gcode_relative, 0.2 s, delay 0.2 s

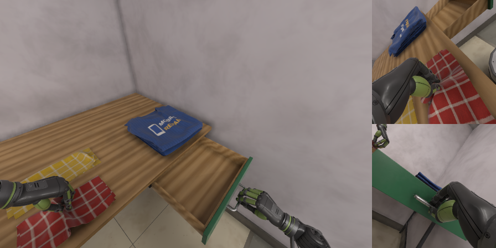R 388 -218 713, 55 65 -53, 33 41 85, 3, tips 15 39 124, 21 57 126, 4 58 125, -13 58 122, -28 52 109. L 319 382 819, 0 1 -100, -75 67 1, 0, tips 15 -38 125, 21 -51 126, 3 -48 125, -12 -47 121, -28 -49 109. Base. Head 0 36. Camera 108 2 1295, 81 0 -59, 0 -100 0

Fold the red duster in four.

T1 G91 G1 X0.0 Y0.0 Z0.0 A0.0 B0.0 C0.0 S0.0
T2 G91 G1 X-0.8 Y0.1 Z11.3
